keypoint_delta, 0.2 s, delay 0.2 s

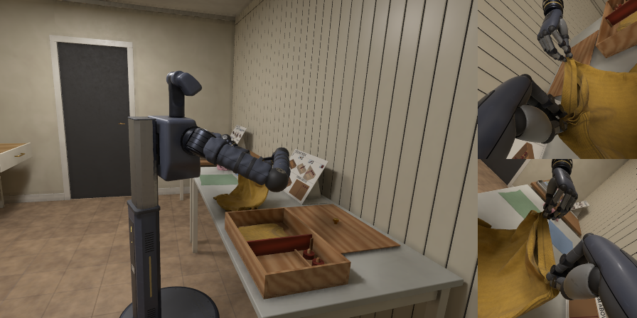R 170 401 1521, -1 92 39, -32 -37 87, 0, tips 12 43 124, 21 46 124, 1 51 127, -12 47 122, -28 49 109. L 56 400 1692, 36 92 -16, -68 37 63, 0, tips 14 -38 125, 21 -50 126, 3 -47 125, -12 -47 122, -28 -49 109. Base. Camera 605, 1 21 98, 100 -4 0

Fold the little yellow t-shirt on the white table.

R513517510505502497503498505t508535480i497481490m504486492r500500500l500501500 L513518508504499504504499505t507461479i498523489m502510494r500500500l500499500
